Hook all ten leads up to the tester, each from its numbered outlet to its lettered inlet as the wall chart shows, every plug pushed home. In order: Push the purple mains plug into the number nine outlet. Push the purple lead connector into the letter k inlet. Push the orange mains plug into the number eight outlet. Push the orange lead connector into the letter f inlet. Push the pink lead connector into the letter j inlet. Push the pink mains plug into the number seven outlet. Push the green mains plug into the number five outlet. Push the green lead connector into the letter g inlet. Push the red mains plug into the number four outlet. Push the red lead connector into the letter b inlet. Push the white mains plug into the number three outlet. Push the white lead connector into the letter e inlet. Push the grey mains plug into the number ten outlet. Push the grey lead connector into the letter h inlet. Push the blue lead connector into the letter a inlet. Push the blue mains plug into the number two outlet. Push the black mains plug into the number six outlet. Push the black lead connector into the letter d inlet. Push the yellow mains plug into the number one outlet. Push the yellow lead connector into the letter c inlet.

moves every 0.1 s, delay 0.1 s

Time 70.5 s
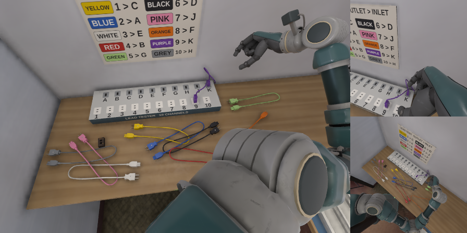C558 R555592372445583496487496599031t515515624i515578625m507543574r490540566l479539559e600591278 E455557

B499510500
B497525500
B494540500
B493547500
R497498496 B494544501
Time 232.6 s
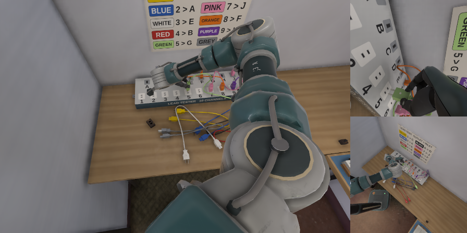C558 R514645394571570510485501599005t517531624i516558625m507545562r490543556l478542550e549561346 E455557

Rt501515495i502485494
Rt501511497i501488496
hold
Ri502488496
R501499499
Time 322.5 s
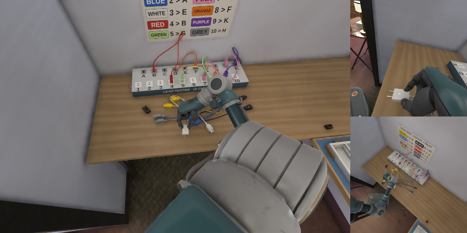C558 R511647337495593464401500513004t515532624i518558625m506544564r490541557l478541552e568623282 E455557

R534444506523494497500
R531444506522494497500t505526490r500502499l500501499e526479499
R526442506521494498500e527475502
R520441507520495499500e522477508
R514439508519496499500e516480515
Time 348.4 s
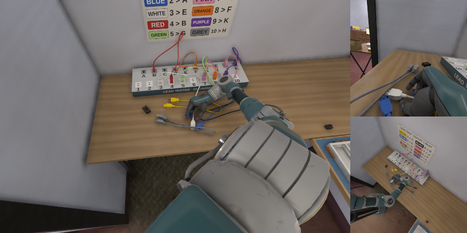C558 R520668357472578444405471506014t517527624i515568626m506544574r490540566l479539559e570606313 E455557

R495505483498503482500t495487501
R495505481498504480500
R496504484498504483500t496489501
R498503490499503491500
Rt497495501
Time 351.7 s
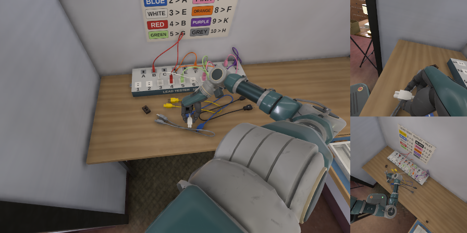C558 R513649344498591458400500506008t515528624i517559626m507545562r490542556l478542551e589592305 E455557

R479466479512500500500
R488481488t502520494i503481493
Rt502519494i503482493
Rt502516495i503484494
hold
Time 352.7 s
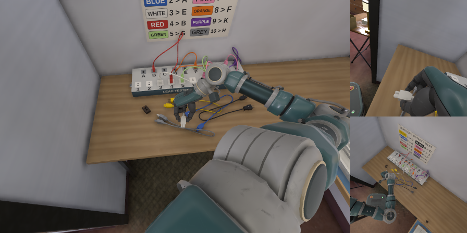C558 R507638338498596471400500506009t516528624i516558626m507545562r490543556l478542551e595587302 E455557

B507471500
B509463500
B510458500
R499500499 B509459499
B508463500
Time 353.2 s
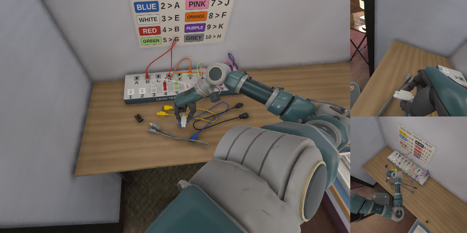C558 R507639338498595470400500506009t516528624i516558626m507545562r490543556l478542551e593587300 E455557

B507470500
B505479500
B502490499
hold
hold
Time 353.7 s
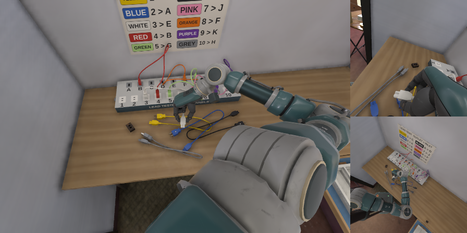C558 R506639337498595470400500506009t516528624i516558626m507545562r490543556l478542551e594587301 E455557

hold
hold
hold
hold
hold
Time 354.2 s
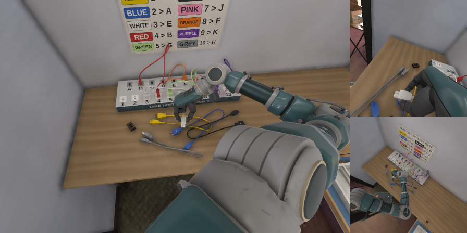C558 R507639338498596471400500506009t516528624i516558626m507545562r490543556l478542551e594587302 E455557

hold
R506489506510506498500
R513479515519513497500
R516474519523517495500
R513477519521518494500t503520494i503481493m500500501
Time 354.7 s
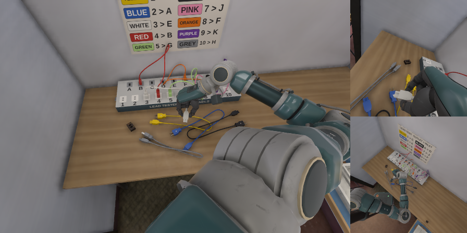C558 R510633343498599487402500518009t516528624i516558626m507545562r490543556l478542551e597587297 E455557

R506478519519520493500t503523493i503478491
R499479518517522493500t504526491i504475489
R492477518516522492500t503523492i500478490
R489475518514523491500t506519494i495480491m500500499
R486474519513524490500t507517495i500483493
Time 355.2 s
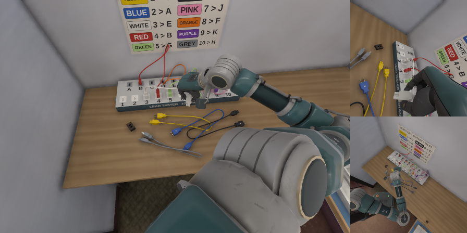C558 R512622354512598518415501552008t514529624i517558626m507545563r490543556l478542551e598588294 E455557

R485475519512523490500t506516496i500484494
R487482515509518493500t505516495i496483493
R492490510506512495500t504520494i501481492m500500501
R494495505503508496500t501518495i502484494
R495495505503507496500t500516495i502485494
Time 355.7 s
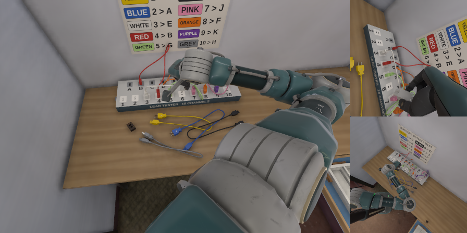C558 R507612362532591527436500576008t520528624i516558626m507545562r490543556l478542551e590576317 E455557

R493496504503507496500e487474524
R493496505503507496500t499516495
R497497511504509496500e483508513
R496499517504511494500e476546507
R492503518504512493500t500517495i503483494e465558507
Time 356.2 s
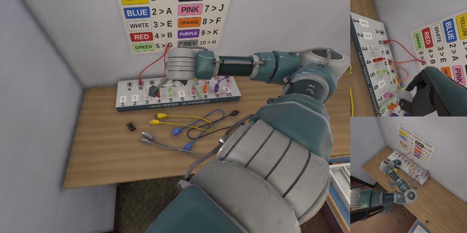C558 R506610367542587527447499585008t519528624i516559626m507545563r490543556l478542551e582566328 E455557

R489503521504513492500t500522493i504478491
R488510532505515491500t501526491i505475489
R487517543505517490500t501529489i505472486
R488525550504516490500t502531487i506469484
R489530551503514491500t502533486i507468483e453521506
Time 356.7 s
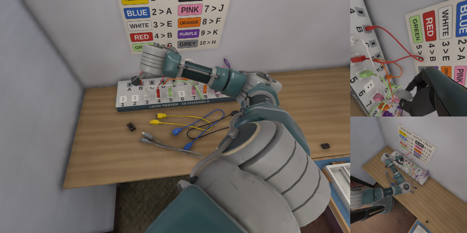C558 R500616384561577519472499596008t518529624i516558626m507545563r490543556l478542551e560590333 E455557

R491534547503510493500e459517503
R492537542502507495500t501532486
R495537536
R497537531501501499500
R499535524t501534486i507466482
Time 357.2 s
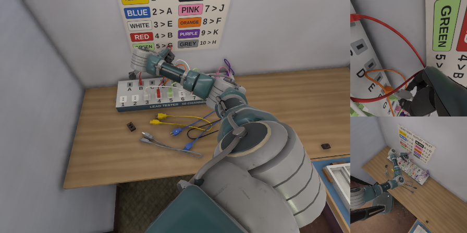C558 R496633405571570511486499599007t518530624i516559626m507545563r490543556l478542551e538598334 E455557

R499532517501500501500
R500529511
R500525507t500527490i505472487m500500499
R500515503t499519494i503479492
R500505501t499517495i503482493
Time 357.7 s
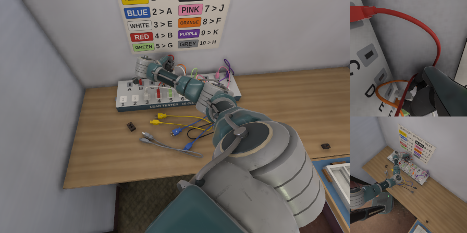C558 R495649413571570511486499599007t517529624i516559626m507545562r490543556l478542551e530601333 E455557

Rt500519495i504480493
Rt500523493i504476491
R501500499500500499500t501528490i505472487m500500501
R502503500498497497500t502532487i503468484
R502507500496495495500t504535486i503466482
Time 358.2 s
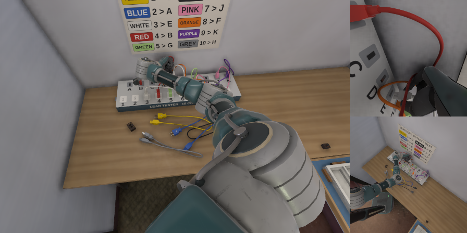C558 R495649413571569512485498599007t514529625i518558626m507545562r490543556l478542551e530602333 E455557

R502506500497496495500t505536485i506464481
hold
Rt506537484
hold
hold
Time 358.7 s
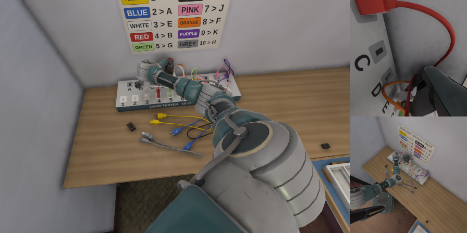C558 R495651414574566514480501598007t513529625i516557626m507545562r490543556l478542551e529602333 E455557

R500499499502503500500
R499500499505505501500
R499500499507506501500
R499499499507506500500
R500499498507506500500
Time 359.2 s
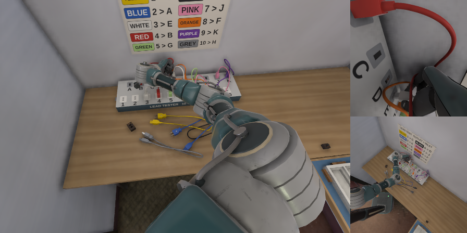C558 R495652414574566515486493599007t513529625i516558626m507545562r490543556l478542551e528603332 E455557

R500499498507505500500
R500501498505504500500
R500501499502502500500t505531489i506470486
R500502499t504522493i504477491m500501499
R500503499t504520495i504480493
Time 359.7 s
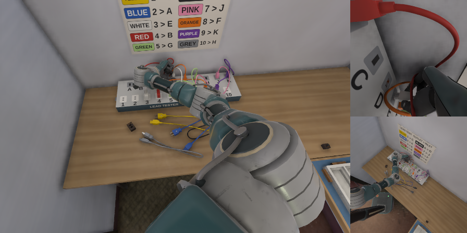C558 R495652414575565516492485599008t513529625i516558626m507545563r490543556l478542551e525604331 E455557

R500506499
R500508499t504522493i503477491
R500508498t504525492i500473489m500499501
Rt505527490i500469486
Rt507530489i505466484
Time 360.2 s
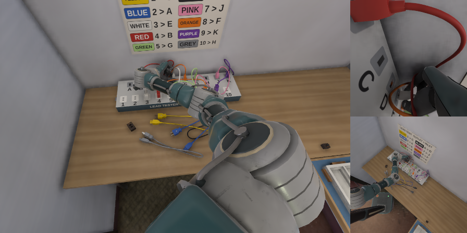C558 R495655414575565516492485599007t510530624i516559627m507545562r490543556l478542551e523604331 E455557

Rt508534486i507463481
Rt509536484i507460478
Rt509540481i508457475
R502504497t510542479i509455473
R502506496t511543479i510454472
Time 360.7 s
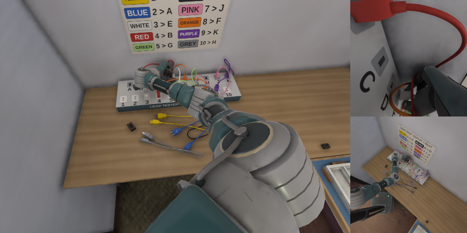C558 R495655414575565516492485599006t509531624i516559627m507545563r490543556l478542551e523604331 E455557

R503509495
R503511494
R503510493t512541479i511451471
R503508493
R503508493
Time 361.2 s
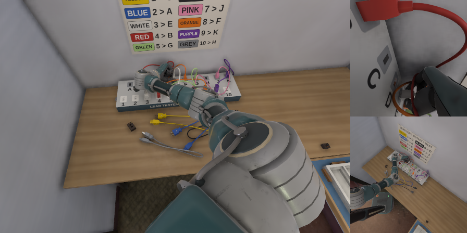C558 R495656413574565517492484598003t508536623i515564628m507545563r490543556l478542551e524605331 E455557

R503507492
hold
hold
R503507495
R504508494
R504510494
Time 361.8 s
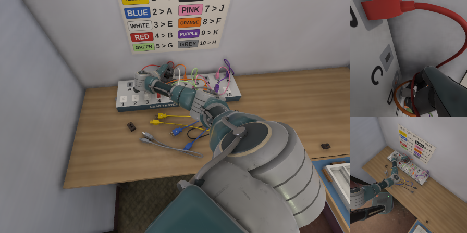C558 R495656412574565517491484598001t508539622i514567628m507545563r490543556l478542551e525605330 E455557

R505513494
R505514493t512533482
R505513492
R504512492
hold
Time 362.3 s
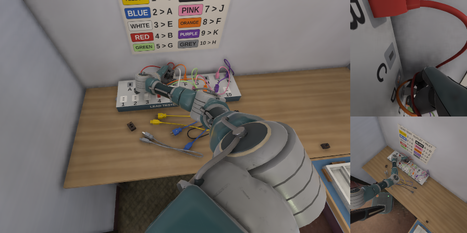C558 R496658412574564518491483598000t505544620i514571628m507545563r490543556l478542551e525606330 E455557

hold
hold
R503503497499500500500t514525487i511445475m500500501r500500501l500500501
R501497499500500500500t511509496i506462487m500498503r500500503
R501496499t510490503i502486496m500498507r500498507l501498505
R501497498t508484503i499497497m499499510r500497508l501497507
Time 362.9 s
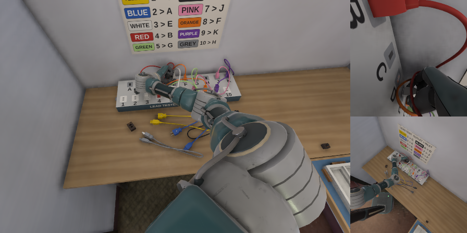C558 R495657411574565518491482598000t507542621i516570629m507544564r490543557l478542551e526606329 E455557

R501496498495499505500t507487503i498500497m499501510r500498506l501498506e509495504
R501491499492497510500t505489501i499501497m499500505r500499503l500499504
R503487501491497512500m500501505r500500502
R503487501491497513500m500501503
R502487503491497513500t499502500i499501500m500501501
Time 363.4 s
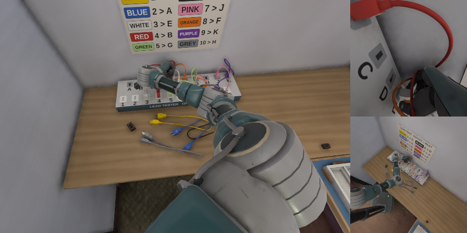C558 R496654411566574514490490599016t517524625i515567624m506543575r490540565l478539559e532604331 E455557

R502488503492496512500t499518496i501489498m500500497r500500499l501501499
R501492501495498508500t501533489i504475491r500500497l501501497
R501496500t503539482i506467484m500500497
Rt502526488i504477489m500500497r500500497
Rt501515494i502486495m500500497r500500497l501501498
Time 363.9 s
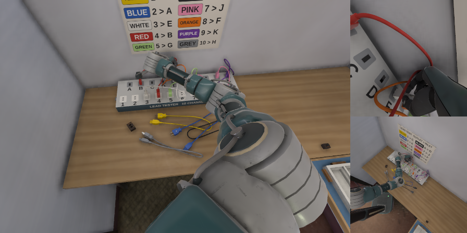C558 R496650413553585508486500599000t516540621i516557622m506543573r490540563l479540557e538601332 E455557

Rt500507498i500493498m500500497l501501498
R501502498t500510497i500490497m500500497r500500497l500500498
R501503497t503523490i504478490m500500497r500501497l500500498
R502504497t504525488i505475488m500500497l500500498
R502504497t504526487i505474487m500500497r500501498l500501498
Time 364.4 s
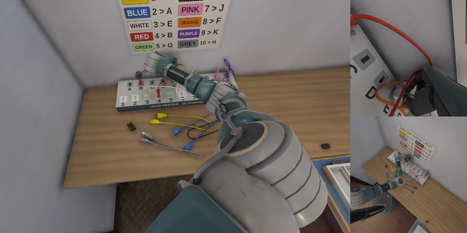C558 R496650413553585508486499599000t516541621i516557623m506543568r490540560l479540554e539601333 E455557

R502505497t503526486i505473486m500500497r500501498
R502508496t504528485i506472485l500501499
R502511496t504529484i506471484m500501498r500501499
R502513495t504530484i506470484r500501499
R502514495t505530483i507468483l500500499
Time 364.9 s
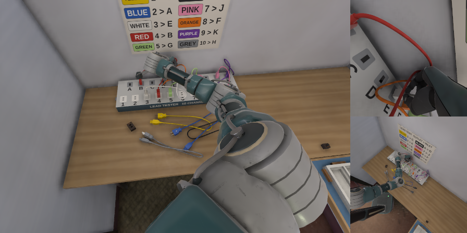C558 R496650413553585508487499599000t516542621i516557623m506543564r490542557l478541552e539602332 E455557

R502515494
R503518494t505531483i507467482m500501499
R504521494
R504523493
R504523492
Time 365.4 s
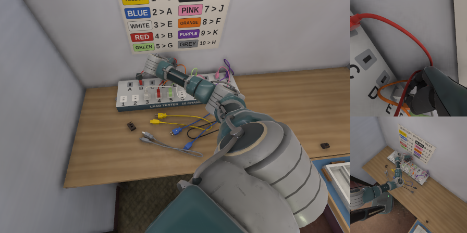C558 R495651414552585510487497599000t516543621i516558624m506545563r490543556l478541551e538602333 E455557

R505523490
R505523489t505530482i508465480
R505523488
hold
hold
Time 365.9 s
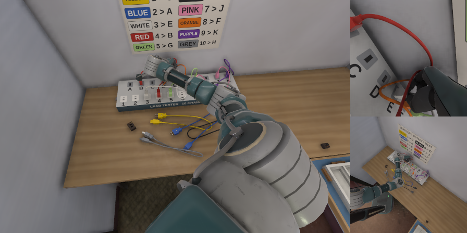C558 R496651413552585511486495599000t516547620i516561624m506545563r490543556l478541551e540603333 E455557

R504516494497500499500t504526485
R503509498499500500500t503519489i507468484m500499501r500500501l500500501
R501503501t500499499i502487495m500501504r500499502l501498503
R501498504499501499500t499480504i500508501m500499509r500499505l501498505
R501497503t499476504i499515502m500499510r500498508l501498507
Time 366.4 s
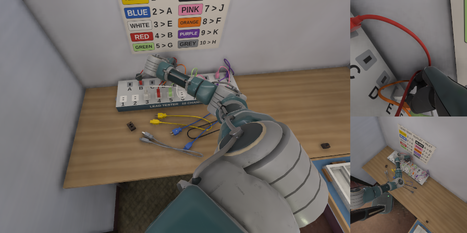C558 R495650413552585511486495599000t516544621i516557623m506545565r490542558l478540553e540602332 E455557

Rt499475503i499519502m500499508
Rt499486501i499514501m500499505r500499505
Rt499496500i499509500m500500503l500500502
Rt500501500
Rt500502500i499503500
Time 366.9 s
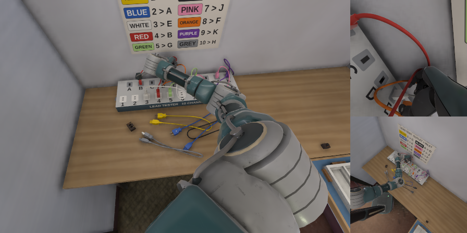C558 R495650413552584511486496599025t515520625i515577626m506543576r490540566l478539560e539602332 E455557

R499497499500500501500t500498500i499505500
R493485497500500502500t500495500i500507500m499500500
R488472492500500504500i500507499
R488461484499500510500i500504499m499500499e512491504
R492458474498500514500
R498456465498500515500i500499500m501500499
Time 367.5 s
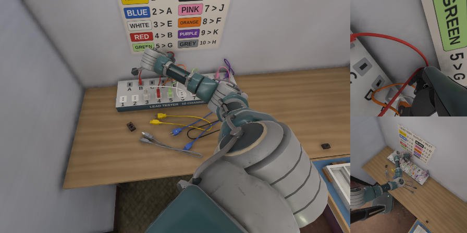C558 R492641409546588511486495599032t515516625i515583625m506543576r490540566l478539560e542600332 E455557

R501457458498500512500i500496501
R503457456499500508500i500495501
R504456457499500505500
R504451463
R503445469e502484510
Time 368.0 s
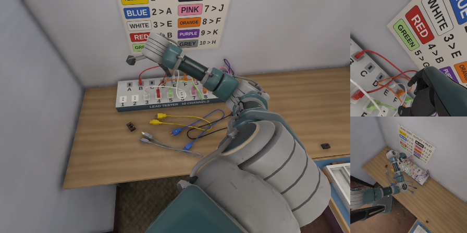C558 R491620390529595509486495599031t515515625i515579626m506543575r490540566l478539560e555597331 E455557

R503442474e496481514
R502443478e502463520
R502461485e507464516
Re507479507
hold
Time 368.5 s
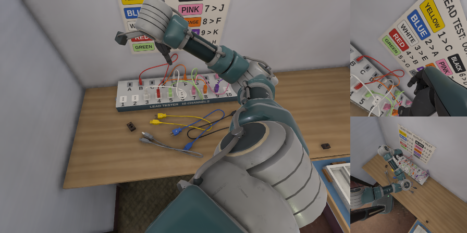C558 R493593379528596509487495599030t515515625i515578626m506543575r490540566l478539560e556584338 E455557

hold
hold
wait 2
R499498497
hold
hold
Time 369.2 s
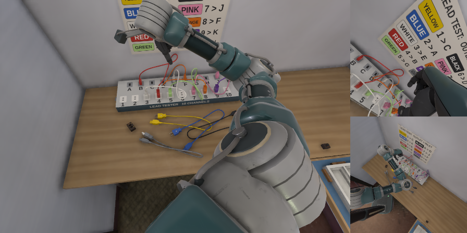C558 R493593378528596508487496599030t515515625i515578626m506543575r490540566l478539560e556583338 E455557

hold
B497500500
B486499500
B470498500
R503498496 B456496499
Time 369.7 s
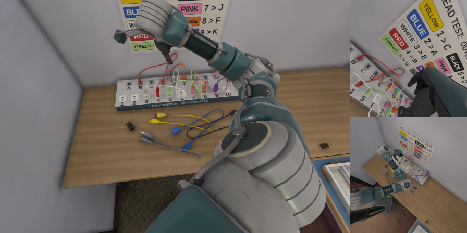C558 R493593378528596508487496599030t515515625i515578626m506543575r490540566l478539560e557583338 E455557

B449495499
B451495499
B462497499
B479498500
hold
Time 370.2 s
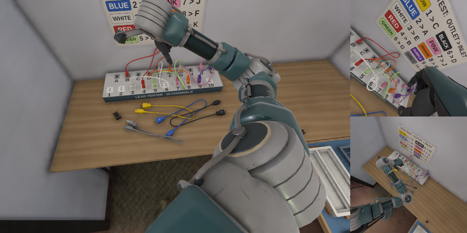C558 R492592379528596508487495599030t515515625i515578626m506543575r490540566l478539560e553583340 E455557

hold
hold
hold
R503498496
hold
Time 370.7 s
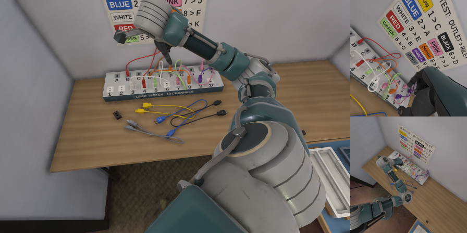C558 R493593378528596508487496599030t515515625i515578626m506543575r490540566l478539560e556583338 E455557

hold
hold
hold
hold
R491514490499504509500e508498497
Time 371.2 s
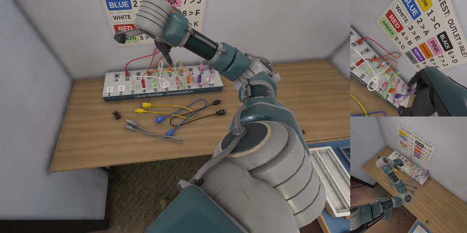C558 R493593378528596508487496599030t515515625i515578626m506543575r490540566l478539560e556583338 E455557

R483530481498509518500e516499493
R479538477498511522500e517508489
R478539477499511523500e512518485
R477540477500511523500
R478541476501511523500
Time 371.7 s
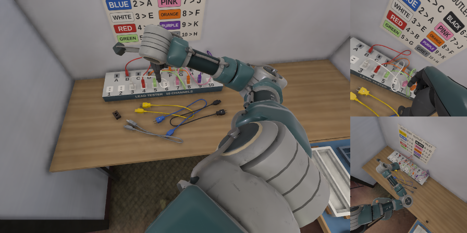C558 R483609369497600503504497600030t515515625i515578626m506543575r490540566l478539560e561586334 E455557

R478542476502511523500
R478543476503511523500e506538466
R478545477504511523500e504541460
R478547477505511523500e502540457
R478548477506511522500e499538454
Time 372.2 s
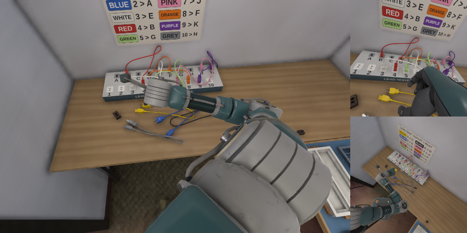C558 R470632358459590512524498597030t515515625i515578626m506543575r490540566l478539560e564605319 E455557

R477549476506511522500e495536451
R477549476507511522500e491534448
R479547478508510520500e487530449
R487530485506506512500e490518467
R495511493
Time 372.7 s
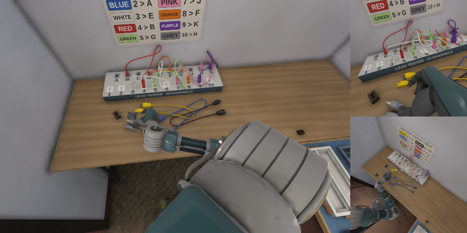C558 R458656347433568530541500591031t515515625i515578626m506543575r490540566l478539560e561623294 E455557

hold
hold
hold
hold
R499499500
R500499501
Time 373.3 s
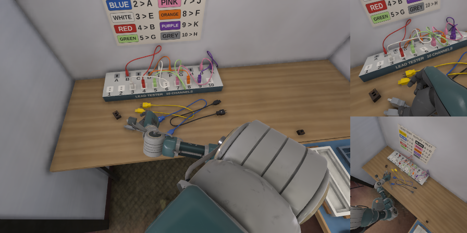C558 R458657346432567532542500591030t515515625i515578626m506543575r490540566l478539560e560625291 E455557

R500499500
hold
hold
R500510499500501501500t500505500i500494500
R499521500t500511500
R498524501i500493500
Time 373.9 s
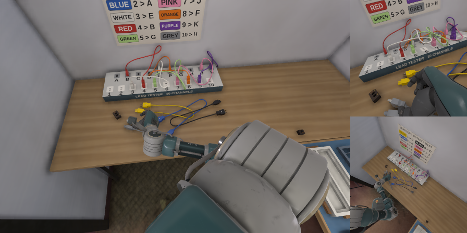C558 R457658347432566532542500591029t515516625i515577626m506543575r490540566l478539560e560625291 E455557

R497520501t500504500i500493500e495502500
R494514502i500497499
R491509503t501508498i502489498m500500498r500500499l501500499
R489504503t500502500i500499500m499500500r499500500
R488502503t501506499i501494499m500500499r500500499l500500499
